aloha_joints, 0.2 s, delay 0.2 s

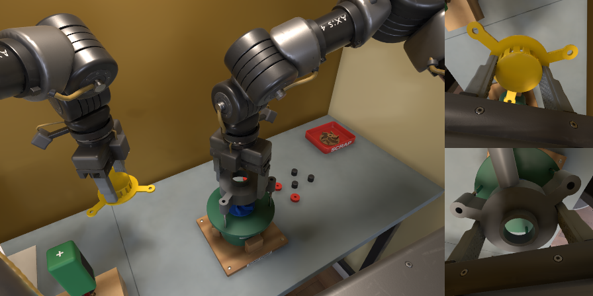R joints 126 -6 -106 97 -64 33 71, 438 45 983, 0 0 -100, -82 -57 0, 87. L joints 136 30 -130 103 -68 35 40, 517 282 1020, 0 0 -100, 90 -43 0, 55. Torso joints 626. Camera 70 231 1432, 71 -29 -65, -41 -91 -4
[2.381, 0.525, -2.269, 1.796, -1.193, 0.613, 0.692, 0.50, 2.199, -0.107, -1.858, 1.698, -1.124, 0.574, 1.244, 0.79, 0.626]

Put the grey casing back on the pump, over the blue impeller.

[2.382, 0.525, -2.269, 1.796, -1.193, 0.613, 0.693, 0.41, 2.179, -0.107, -1.864, 1.708, -1.119, 0.549, 1.253, 0.70, 0.626]
